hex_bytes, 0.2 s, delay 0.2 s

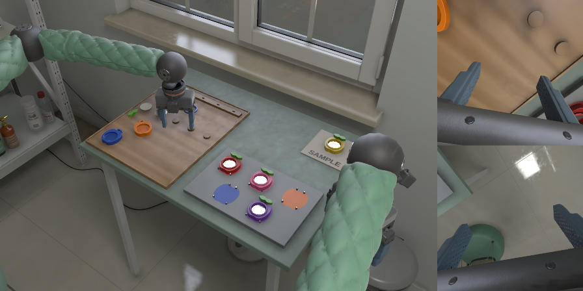R 241 726 528, 0 100 0, 57 0 -82, 110. L -149 907 1103, 0 100 0, 99 0 -14, 76. Camera 995, -2 67 74, 100 2 0

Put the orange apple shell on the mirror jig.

80680980C80080080100092160082E7F68036784FE
